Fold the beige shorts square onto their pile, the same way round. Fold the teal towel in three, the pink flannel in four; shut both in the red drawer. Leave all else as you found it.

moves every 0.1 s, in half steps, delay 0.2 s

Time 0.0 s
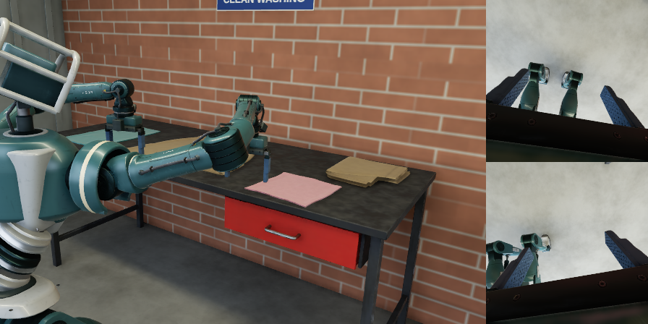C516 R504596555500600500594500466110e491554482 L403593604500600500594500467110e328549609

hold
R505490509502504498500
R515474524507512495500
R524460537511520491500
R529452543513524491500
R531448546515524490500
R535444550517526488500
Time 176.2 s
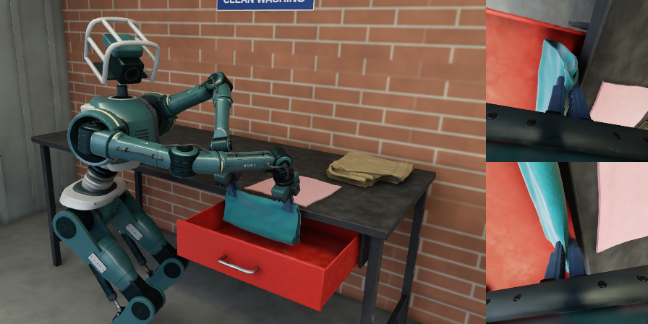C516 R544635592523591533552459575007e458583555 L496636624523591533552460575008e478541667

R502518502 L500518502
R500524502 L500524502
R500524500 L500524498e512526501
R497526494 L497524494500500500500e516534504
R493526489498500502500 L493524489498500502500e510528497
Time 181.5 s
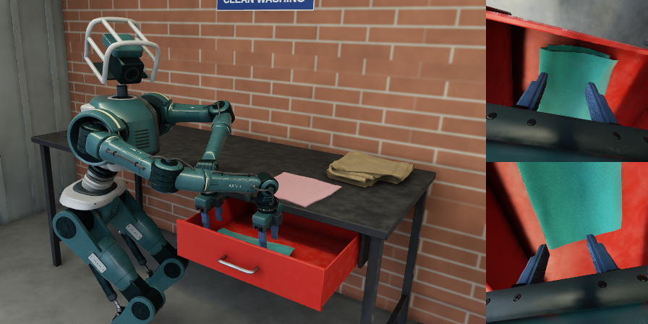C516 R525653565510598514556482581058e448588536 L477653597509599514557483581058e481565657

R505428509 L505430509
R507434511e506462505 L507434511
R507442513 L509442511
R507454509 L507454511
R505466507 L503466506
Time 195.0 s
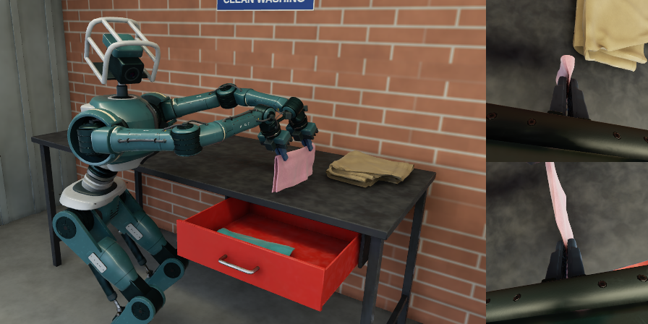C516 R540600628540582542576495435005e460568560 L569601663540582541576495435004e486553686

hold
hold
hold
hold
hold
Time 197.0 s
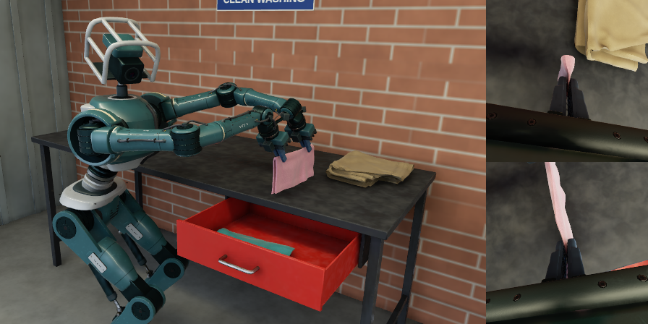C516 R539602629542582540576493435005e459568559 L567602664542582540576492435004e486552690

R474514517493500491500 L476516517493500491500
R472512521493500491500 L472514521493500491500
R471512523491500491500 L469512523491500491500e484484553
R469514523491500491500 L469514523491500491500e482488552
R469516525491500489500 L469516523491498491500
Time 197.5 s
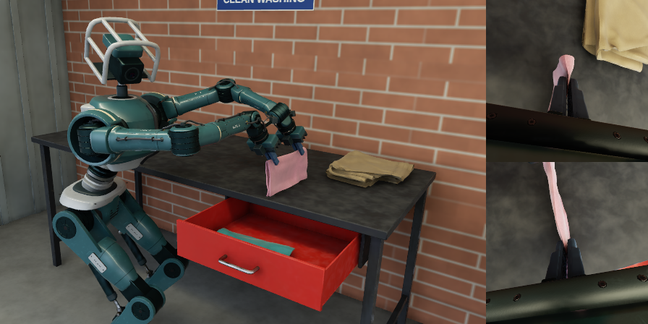C516 R532607633548580535575483436005e458567556 L561607668548580535575483436004e484550705

R469518523491500489500 L469518523491498489500
R469518525491500489500 L469518523491500489500
R469520523491500489500 L469522523491500489500
R471522523491500491500 L471524523491500491500
R473524523491500491500e504496521 L474524521491500491500e483520546
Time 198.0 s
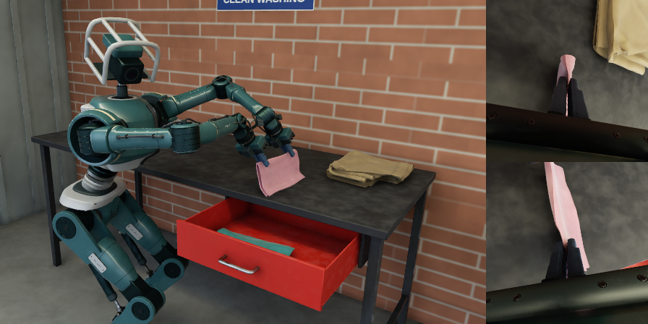C516 R524611640556578529573471438005e459566558 L552611675556578529573471438004e479548719

R473526523493500491500e504498521 L474524521493500491500e485530547
R476526521493500493500 L474524521493500493500e483526542
R476526519493500493500 L476526519493500493500e484520534
R478526518495500493500 L480526518495500493500e485516529
R478526516495500493500 L480526518497500494500e487518523
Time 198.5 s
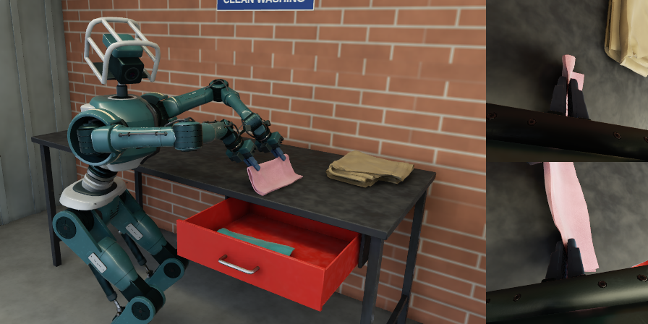C516 R516618646562575523570461441005e460566563 L545618681562575523570461441004e474554731

R482524514 L482526516496500496500
R484524514496500496500 L482524514494500495500
R485524512496500496500 L485522510
R487518511496500496500 L487518509496500498500e493518513
R493510505 L493512505498500498500e495516511
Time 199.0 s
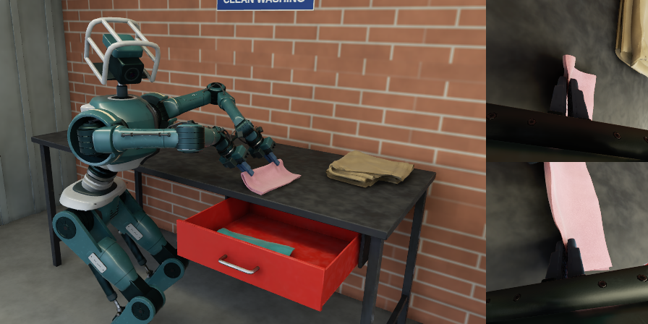C516 R511624650565573520568456442005e461569568 L540624685565573520568455442004e470558738

R498504502
L500500500
hold
hold
hold
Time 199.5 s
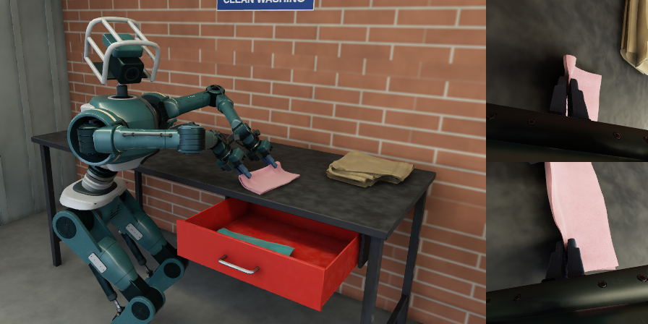C516 R509627652567572519567453443005e462570570 L538628687566573519567453443004e469561740

R500498500500500500510 L500498502500500500510
R498498502500500500521 L498498504500500500521
R496496504 L496496504
R495494506500500500519 L496494504500500498520
R495492506 L496492504
R494490503500500500514 L493492505500500500514
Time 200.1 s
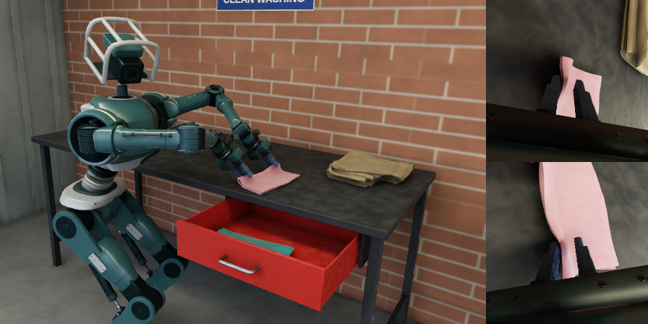C516 R509627653566572519567453443026e462570570 L537627688566573519568454443025e469561741

R493488505 L493488505500500502500
R493484505502500502509 L493484505502500504509
R491480507503498506500 L493480505506500505500
R491476507505498507506 L491476507507500507507
R491472507507500509500 L491472507507500509500
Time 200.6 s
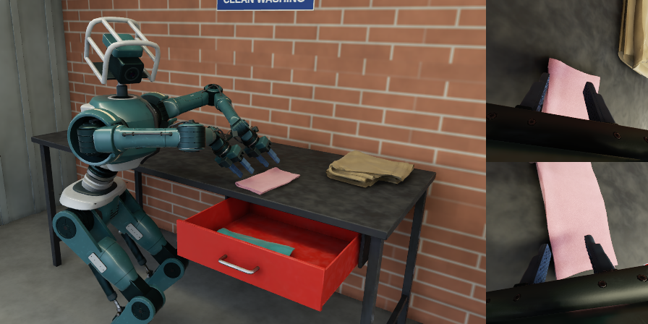C516 R507624654566573519568454442056e462569570 L536624689565573519568454443055e467560743

R493468507509502511505 L491468507507500509504
R495464506509500511500 L493464505509500511500
R496464504509500509503e497484492 L495464506509500511503
R496466502507500509500e497484492 L498468504507498509500
R498472504507500507500e497486492 L498474502505498507500
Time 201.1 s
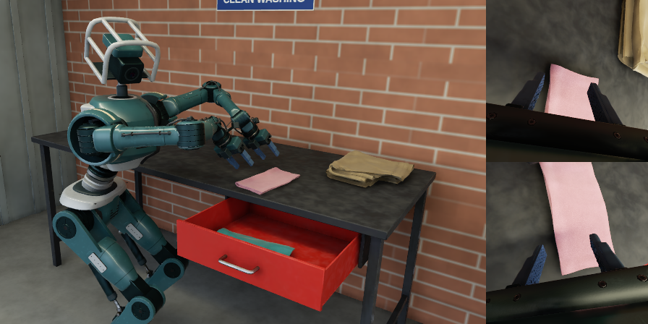C516 R505616656559577525572464440067e461566568 L533616691559577525571464439066e466556743

R500484502e498494496 L500484500504500504500
hold
hold
L500500500
R500502498
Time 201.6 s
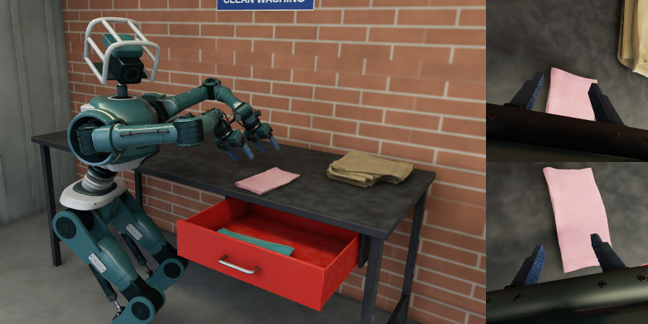C516 R504610656556578529573471438070e460563567 L533610691555579528573471438069e466554741

R500502496 B500500501
R501500494500502502500 B500500503
R501500492 B500500505
R503500488500502500500 B500500507
R502500484500504500500 B500500509
R502500482500506500500 B500500511
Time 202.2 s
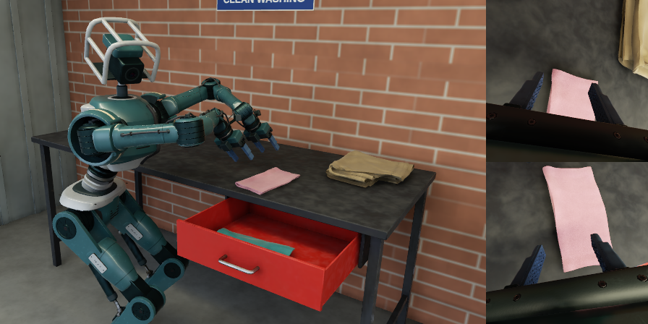C516 R504610656555578528573471438070e461563567 L532610692555579529574471439069e465554742

R504500480500506500500 B500500513
R505500474500506500500 B500500515
R503500472500506500500 B500500516
R503500470498506500500 B500500518
R505500468498508500500 B500500519
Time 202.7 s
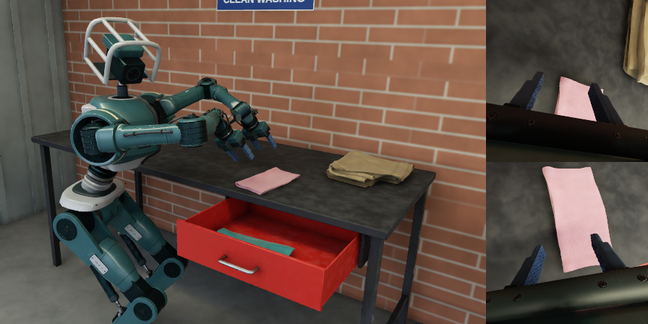C516 R504610656555578529573471438070e463564566 L530610698554579531576471442069e461554745

R506500466500508500500 B500500520
R504500464500508500500 B500500521
R506500464500510500500 B500500522
R506500462500510500500e493490471 B500500523
R506500460500510500500 B500500523
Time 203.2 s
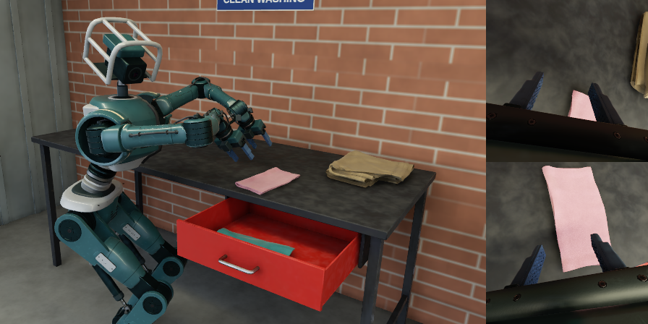C516 R504610656555578528573471438070e468563566 L525610709551579535580471448069e452554750

R504500460500510500500 B500500523
R506502460500510500500 B500500524
R506502460500510500500 B500500524
R504500462500508500500 B500500524
R504500462500508500500 B500500523
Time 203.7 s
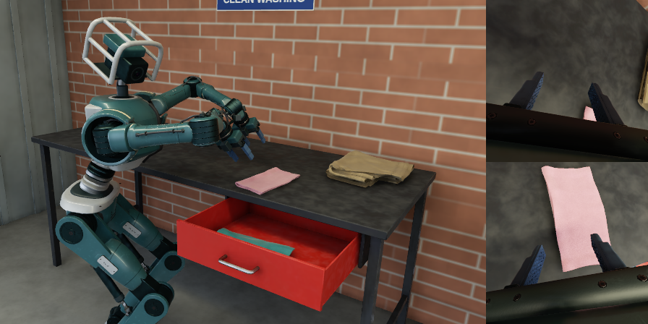C516 R504610656556578528573471438070e472562565 L518610722548579539585471455069e442553756

R506500462500510500500 B500500522
R506502464498510502500 B500500521
R506500466498508502500 B500500521
R503500468500508500500 B500500520
R503500470500508500500 B500500518
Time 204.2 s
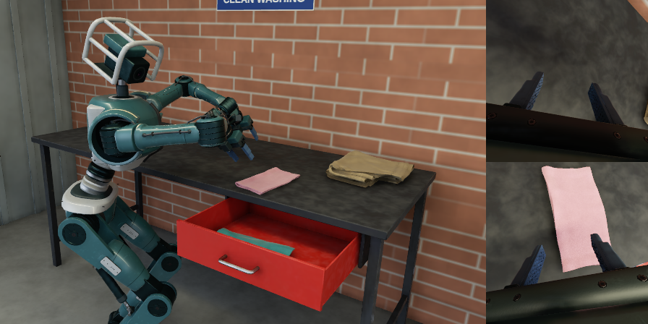C516 R504610656555578528573471438070e477563565 L510610733544579543588471463069e432554760

R505500472500506500500 B500500517
R505500474500506500500e494492479 B500500515
R505500476500506500500 B500500513
R502500480500504500500 B500500512
R502500484500504500500 B500500511
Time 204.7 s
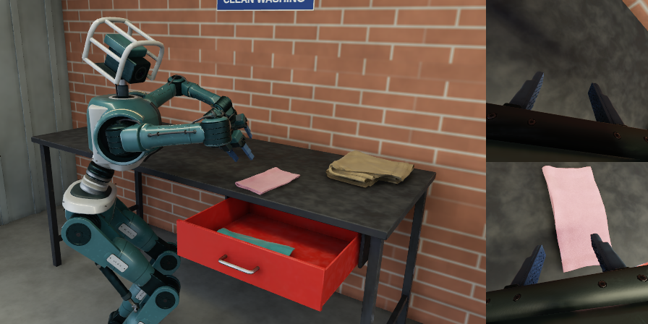C516 R504610656555578528573471438070e481562566 L503610741541579546591471469069e423554763

R501500488 B500500508
R501500490500502500500 B500500506
B500500504
R502500498
hold
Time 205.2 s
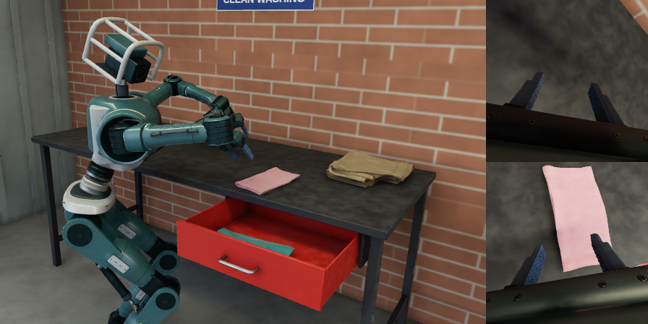C516 R504610656555578529573471438070e483562566 L500610745540579548592471472069e418554765

hold
hold
R504502500494494501500
R510504503490486503500
R511504505488482503500
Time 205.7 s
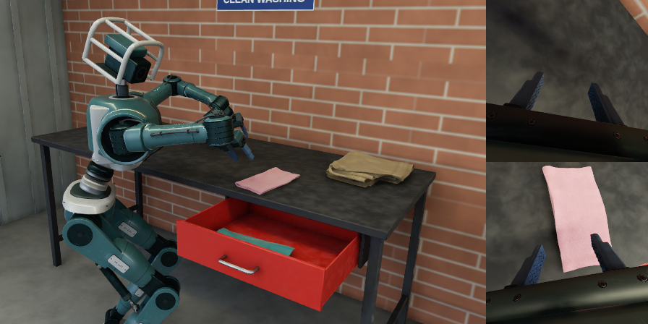C516 R504610656555578529573471438070e483562566 L499610746539579548592471473069e418554765

R512506503486482502500
R514506504484482502500
R514506504484480502503
R514506504484478502500
R514508504481476504500
